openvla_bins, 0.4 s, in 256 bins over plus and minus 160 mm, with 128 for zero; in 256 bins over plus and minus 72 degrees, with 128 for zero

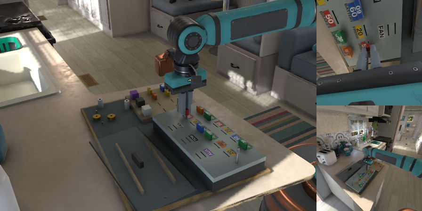R 79 11 993, 3 86 51, -88 26 -39, 7. Camera 608, -3 -86 -51

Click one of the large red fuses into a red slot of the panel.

129 141 135 128 128 128 0
